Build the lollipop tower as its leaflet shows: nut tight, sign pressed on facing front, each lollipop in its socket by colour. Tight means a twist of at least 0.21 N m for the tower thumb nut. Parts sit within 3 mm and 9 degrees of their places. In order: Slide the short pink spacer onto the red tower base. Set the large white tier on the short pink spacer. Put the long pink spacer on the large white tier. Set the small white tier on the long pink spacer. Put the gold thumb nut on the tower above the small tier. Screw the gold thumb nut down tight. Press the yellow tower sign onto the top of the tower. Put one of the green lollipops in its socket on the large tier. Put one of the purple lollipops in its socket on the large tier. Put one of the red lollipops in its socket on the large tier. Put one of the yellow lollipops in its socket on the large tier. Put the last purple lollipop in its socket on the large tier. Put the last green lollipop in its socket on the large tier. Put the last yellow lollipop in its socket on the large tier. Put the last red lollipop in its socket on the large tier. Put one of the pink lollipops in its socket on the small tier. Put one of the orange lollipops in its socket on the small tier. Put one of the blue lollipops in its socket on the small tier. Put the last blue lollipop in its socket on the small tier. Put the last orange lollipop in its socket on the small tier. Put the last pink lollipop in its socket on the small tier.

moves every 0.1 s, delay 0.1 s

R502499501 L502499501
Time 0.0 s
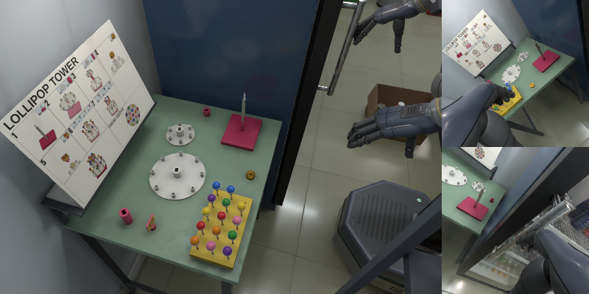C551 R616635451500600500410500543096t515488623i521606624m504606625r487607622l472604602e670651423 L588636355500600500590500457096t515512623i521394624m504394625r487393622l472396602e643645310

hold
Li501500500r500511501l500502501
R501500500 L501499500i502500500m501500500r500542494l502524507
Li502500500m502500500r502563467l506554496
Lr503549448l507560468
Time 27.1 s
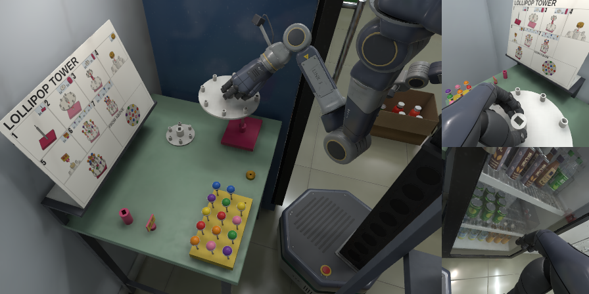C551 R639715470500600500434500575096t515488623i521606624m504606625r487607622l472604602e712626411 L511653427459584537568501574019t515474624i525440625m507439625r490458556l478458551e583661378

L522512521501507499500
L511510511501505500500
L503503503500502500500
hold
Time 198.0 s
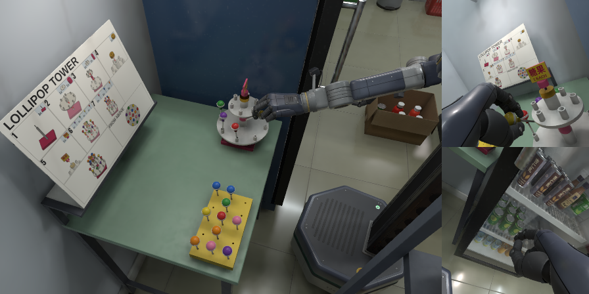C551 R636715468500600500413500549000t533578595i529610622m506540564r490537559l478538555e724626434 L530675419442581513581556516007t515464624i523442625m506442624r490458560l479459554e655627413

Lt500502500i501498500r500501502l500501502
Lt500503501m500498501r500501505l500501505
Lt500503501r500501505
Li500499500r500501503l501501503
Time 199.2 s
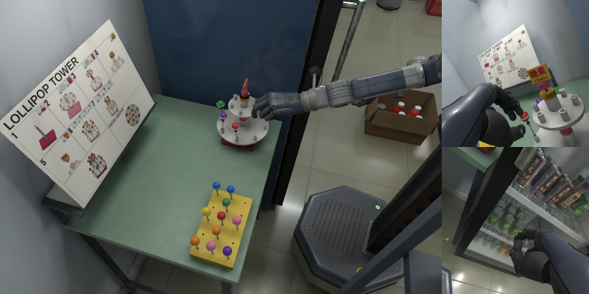C551 R636715468500600500413500549000t533578595i529610622m506540564r490537559l478538555e724626434 L530675419442580513581556516013t515467625i524439625m506439625r490460566l479461560e655627413

hold
hold
hold
hold
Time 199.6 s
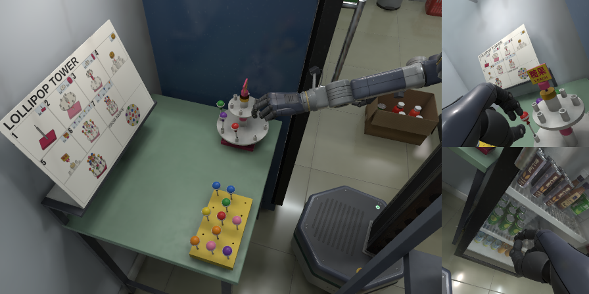C551 R636715468500600500413500549000t533578595i529610622m506540564r490537559l478538555e724626434 L530675419442580513581556516013t515467625i524439625m506439625r490460566l479461560e655627413

hold
hold
hold
hold
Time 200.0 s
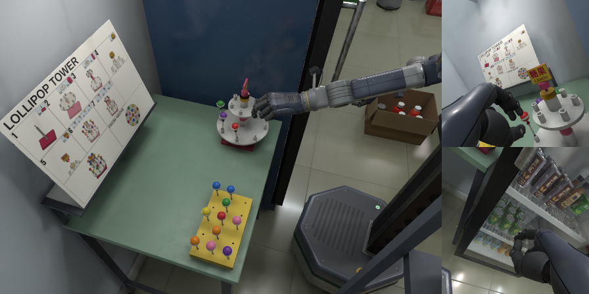C551 R636715468500600500413500549000t533578595i529610622m506540564r490537559l478538555e724626434 L530675419442580513581556516013t515467625i524439625m506439625r490460566l479461560e655627413

R500500499502492502500
R501500499504483505500
R502500499506477507500
R502500500506474508500
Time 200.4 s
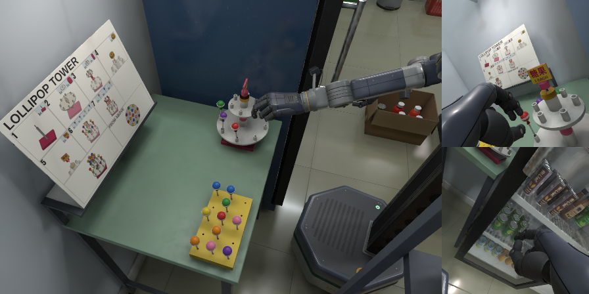C551 R636715468493600505404492528000t533578595i529610622m506540564r490537559l478538555e729624447 L530675419442580513581556516013t515467625i524439625m506439625r490460566l479461560e655627413

R502500500505472509500
R502500500504473510500
R501500500502477509500
R501500499501481507500
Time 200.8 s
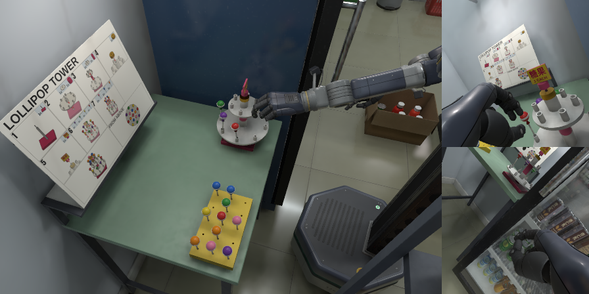C551 R637715468477597504403478488000t533578595i529610622m506540564r490537559l478538555e730619473 L530675419442580513581556516013t515467625i524439625m506439625r490460566l479461560e655627413

R500500498501489504500
hold
hold
R501499499
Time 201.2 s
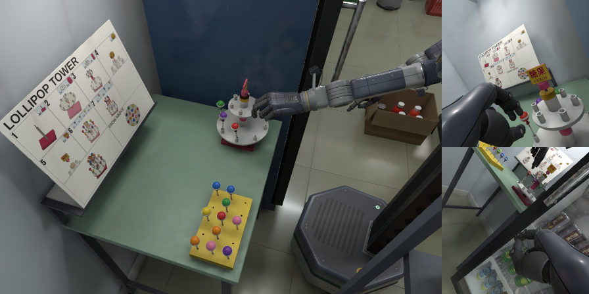C551 R636715468474596503406475478000t533578595i529610622m506540564r490537559l478538555e729618478 L530675419442580513581556516013t515467625i524439625m506439625r490460566l479461560e655627413

hold
hold
hold
hold
Le501503496
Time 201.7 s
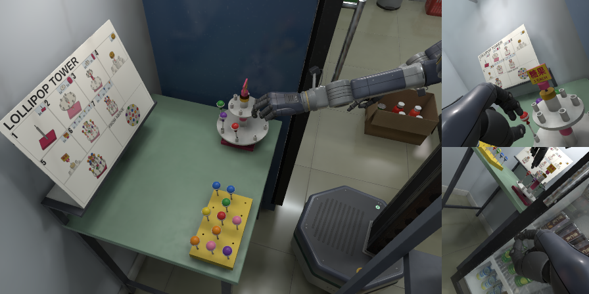C551 R637715468474596503406475479000t533578595i529610622m506540564r490537559l478538555e729618478 L530675419442580513581556516013t515467625i524439625m506439625r490460566l479461560e655627413

hold
hold
Le501503497
hold
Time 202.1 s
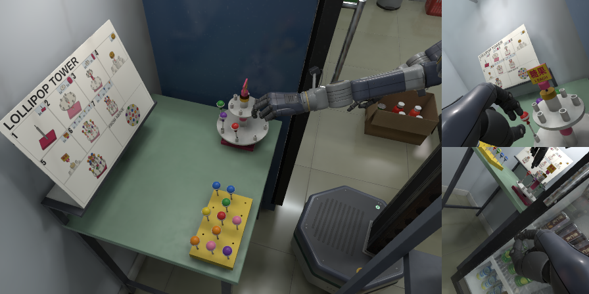C551 R637715468474596503406475479000t533578595i529610622m506540564r490537559l478538555e729618478 L530675419442580513581556516013t515467625i524439625m506439625r490460566l479461560e655628411

hold
Le501503497
hold
Le501504496
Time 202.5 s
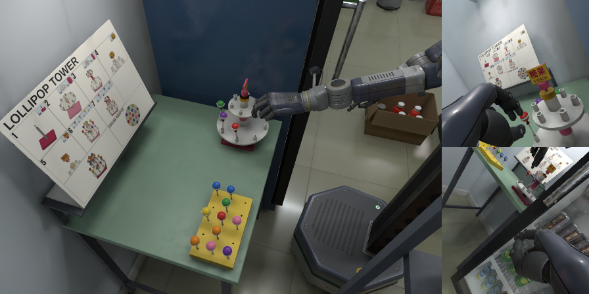C551 R636715468474596503406475479000t533578595i529610622m506540564r490537559l478538555e729618478 L530675419442580513581556516013t515467625i524439625m506439625r490460566l479461560e655629410

hold
Le501504494
hold
Le501507492
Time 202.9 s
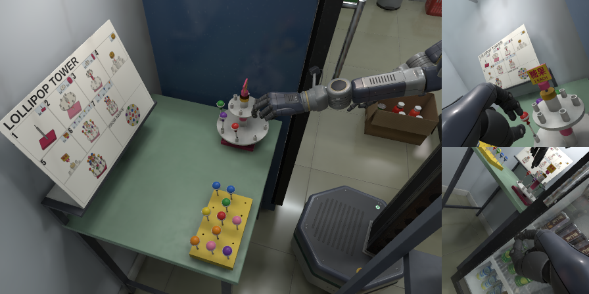C551 R637715468474596503406475479000t533578595i529610622m506540564r490537559l478538555e729618478 L530675419442580513581556516013t515467625i524439625m506439625r490460566l479461560e656631408

Le501510489
Le501510488
Le501512484
Le500516479
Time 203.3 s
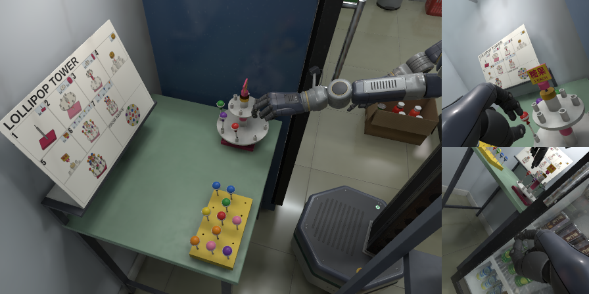C551 R637715468474596503406475479000t533578595i529610622m506540564r490537559l478538555e729618478 L530675419442580513581556516013t515467625i524439625m506439625r490460566l479461560e656636402

Le498519475
Le496520471
Le493521467
Le490521465
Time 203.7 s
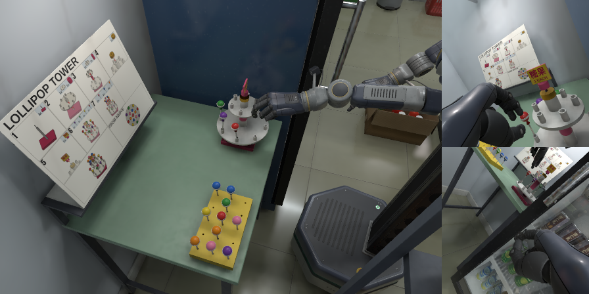C551 R637715468474596503406475479000t533578595i529610622m506540564r490537559l478538555e729618478 L530675419442580513581556516013t515467625i524439625m506439625r490460566l479461560e654645389

Le487520466
Le484518467
Le482516468
Le481514470
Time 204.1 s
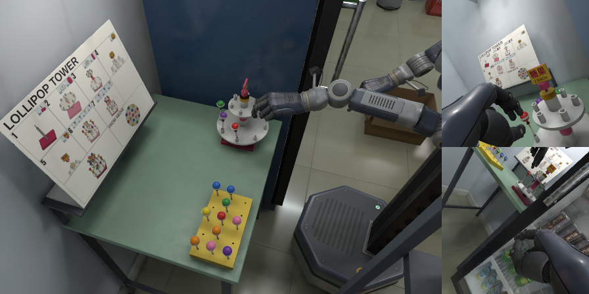C551 R637715468474596503406475479000t533578595i529610622m506540564r490537559l478538555e729618478 L530675419442580514581556516013t515467625i524439625m506439625r490460566l479461560e648653374

R500498501500501500500 L503500498t500505500i500495500m500495500e487509475
R499493508501507498500 L513497493501503500500t500511500i500489500m500489500e509497482
R499487517503514496500 L525497487503506500500e529486481
R500480526504520494500 L537502479505510498500e543475477
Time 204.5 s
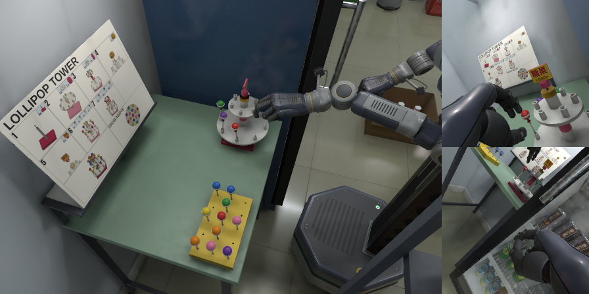C551 R636712472477597507403478489000t533578595i529610622m506540564r490537559l478538555e731617473 L535674417443580518582556514031t515476625i524430625m506430625r490460566l479461560e651652365

R500475531504524493500 L543508474507513494500e547467473
R499476529503523493500 L539512474507514491500e531472462
R498480526503520493500 L532515476506513489500
R497482525502519493500 L528516478505512487500
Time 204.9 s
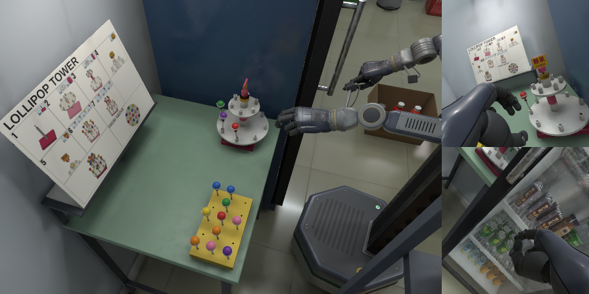C551 R637702486492598517403488521000t533578595i529610622m506540564r490537559l478538555e733617460 L554679407458583537590544501034t515478625i524428625m506428625r490460566l479461560e664640347

R497482525501518494500 L523516481504511485500
R497483524501517494500e492515494 L519516484503510485500
R498484523501516494500e490518497 L518515486502509485500
R499487519500513495500e490518497 L515512488500507485500e456483449
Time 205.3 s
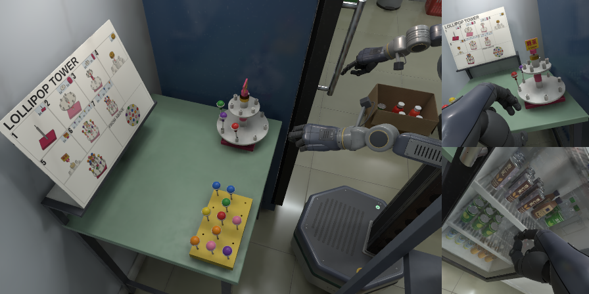C551 R636695497506598518411497546000t533578595i529610622m506540564r490537559l478538555e729624457 L564686400484587546596524488035t515478625i524428625m506428625r490460566l479461560e652633318

R499491513500509496500 L511509491499506486500e441481450
R499492510500507497500 L509508493498505487500e427476454
R499493510500507497500 L508507494498505488500e417470463
R496500493501498500500 L493501494501498500500 B500500500
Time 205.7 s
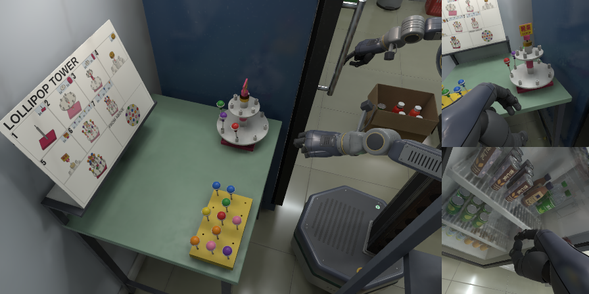C551 R637692503513598516418501557000t533578595i529610622m506540564r490537559l478538555e726630457 L568688399497589546598512483035t515478625i524428625m506428625r490460566l479461560e637628306

hold
hold
hold
hold
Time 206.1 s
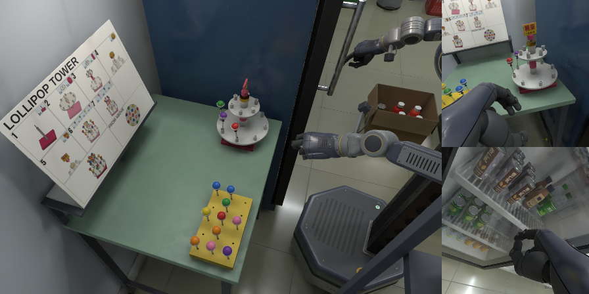C551 R636692500511598517415500553000t533578595i529610622m506540564r490537559l478538555e727628456 L566688397497588547598512485035t515478625i524428625m506428625r490460566l479461560e638628306

R500499498 L497502497500496501500e508505507
L494505496501490503500e519510515
L492508495501484504500e530514527
L490510496501481505500e539517541
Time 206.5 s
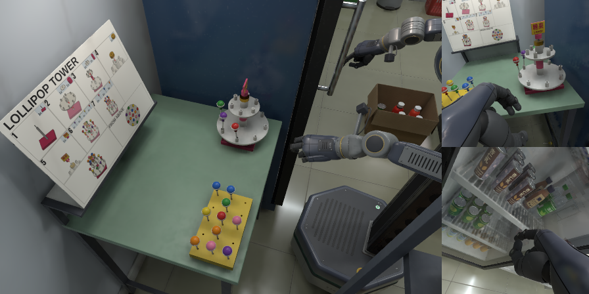C551 R636692500511598518415500553000t533578595i529610622m506540564r490537559l478538555e727628456 L563690395487588546599515499035t515478625i524428625m506428625r490460566l479461560e645632313

L490509498501483505500e535514541
L493506499501488504500e523510532
L496503499e511505517
L498501499500499500500e503501505
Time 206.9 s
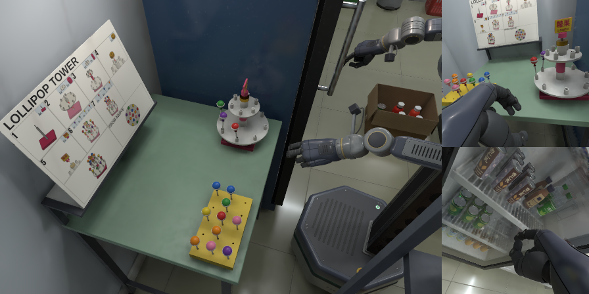C551 R636692500511598517415500553000t533578595i529610622m506540564r490537559l478538555e727628456 L560693395473586544596521518035t515478625i524428625m506428625r490460566l479461560e656637327

hold
hold
hold
L499498500501500501500
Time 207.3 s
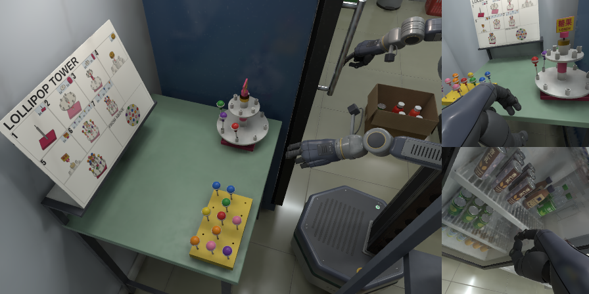C551 R636692500511598517415500553000t533578595i529610622m506540564r490537559l478538555e727628456 L559693395473586544596521518035t515478625i524428625m506428625r490460566l479461560e656636327

L494494501502501504500
L488489501503502507500e500502502
L484485502504504510500e500503503
L483483504505507512500e502503506
